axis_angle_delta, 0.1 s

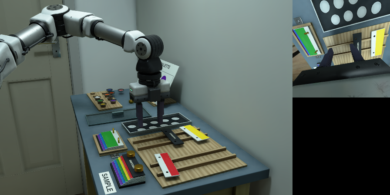R 685 15 67, 0 0 -100, 100 9 0, 53. Base. Camera 460 -749 407, 26 91 -31, 96 -28 -2

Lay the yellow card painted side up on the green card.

position: 5.3 -0.8 0.0; rotation: -0.18 -0.41 0.89 1.1
